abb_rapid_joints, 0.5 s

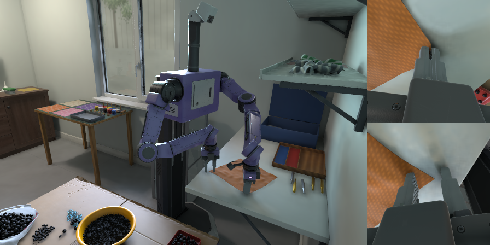R joints 3 32 121 130 -119 -124 158, 251 -73 13, 4 3 -100, -74 -67 -5, 34. L joints 77 -19 63 42 -57 -84 117, 487 -115 21, -5 7 -100, 52 -85 -8, 2. Torso joints 820. Base. Camera 842 -967 651, -62 71 -33, 75 67 2
T_ROB_R: MoveAbsJ [3.2,32.3,121.5,129.7,-118.9,-124.0,157.6], vmax, fine, tool0;
T_ROB_R: g_MoveTo 33.5;
T_ROB_L: MoveAbsJ [76.9,-19.0,62.9,41.6,-56.6,-83.5,117.0], vmax, fine, tool0;
T_ROB_L: g_MoveTo 1.8;
Set_torso [819.8];
Set_base [0.0,0.0,0.0];

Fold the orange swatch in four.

T_ROB_R: MoveAbsJ [4.1,32.2,120.8,128.9,-121.4,-120.5,155.7], vmax, fine, tool0;
T_ROB_R: g_MoveTo 9.4;
T_ROB_L: MoveAbsJ [76.9,-19.0,63.0,41.6,-56.6,-83.6,117.0], vmax, fine, tool0;
T_ROB_L: g_MoveTo 0.0;
Set_base [-0.2,0.0,0.0];
